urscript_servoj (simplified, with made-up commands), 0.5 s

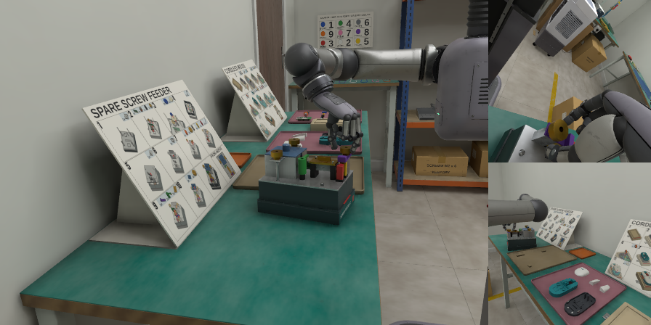R joints 92 4 97 85 -54 -82 -67, 329 175 137, -1 0 -100, -86 51 1, 19, tips 13 17 105, 13 61 105, 6 36 62, -8 33 55. Torso joints 691. Base. Camera 299 1001 369, 27 -91 -30, -96 -27 -6
servoj([1.6106, 0.0620, 1.6843, 1.4897, -0.9417, -1.4321, -1.1754])
rq_move(195)
set_thumb([0.013, 0.017, 0.105])
set_index([0.013, 0.061, 0.105])
set_middle([0.006, 0.036, 0.062])
set_ring([-0.008, 0.033, 0.055])
set_torso([0.691])
set_base([0.000, 0.000, 0.0000])

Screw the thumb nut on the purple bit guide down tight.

servoj([1.6102, 0.0497, 1.6814, 1.4758, -0.9398, -1.4497, -1.1979])
rq_move(220)
set_thumb([0.013, 0.023, 0.105])
set_index([0.013, 0.056, 0.105])
set_middle([0.006, 0.036, 0.063])
set_ring([-0.008, 0.034, 0.054])
set_base([0.000, 0.000, 0.0001])
